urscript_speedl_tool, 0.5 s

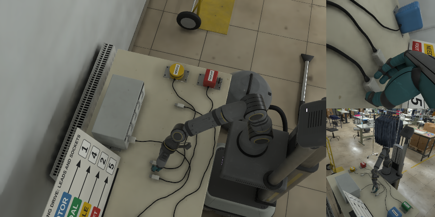R -21 1612 495, -34 93 15, -39 0 -92, 26, tips 13 20 104, 18 58 105, 3 59 105. Base. Camera 1633, 0 90 43, 100 0 0

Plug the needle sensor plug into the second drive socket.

speedl(in_tool([0.002, 0.001, 0.002, 0.00, 0.00, 0.00]), a=5)
rq_move(202)
set_thumb([0.000, 0.012, -0.001])
set_index([0.000, -0.009, 0.000])
set_middle([0.000, -0.009, 0.001])
set_base([0.000, 0.000, 0.000])
